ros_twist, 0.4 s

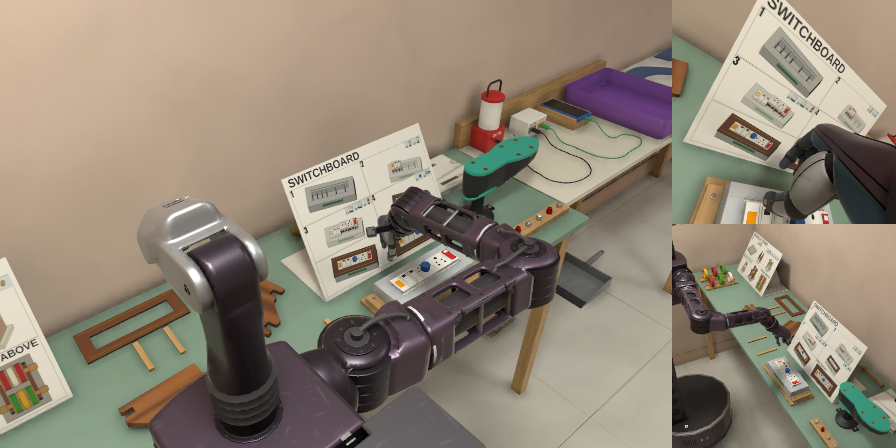R 388 -533 931, 0 0 -100, 90 -44 0, 17, tips 12 18 104, 13 60 105, 6 36 62, -9 34 55, -18 33 50. Base. Camera -277 139 1713, 62 -50 -60, -64 -77 -2

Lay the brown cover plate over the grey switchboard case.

twist: {linear: {x: 0.035, y: 0.267, z: 0.002}, angular: {x: 0.00, y: -0.01, z: 0.24}}
gripper: {position: 0.017}
thumb: {thumb_x: 0.000, thumb_y: 0.000, thumb_z: 0.000}
index: {index_x: 0.000, index_y: 0.000, index_z: 0.000}
middle: {middle_x: 0.000, middle_y: 0.000, middle_z: 0.000}
ring: {ring_x: 0.000, ring_y: 0.000, ring_z: 0.000}
little: {little_x: 0.000, little_y: 0.000, little_z: 0.000}
cmd_vel: {linear: {x: 0.000, y: 0.000}, angular: {z: 0.000}}
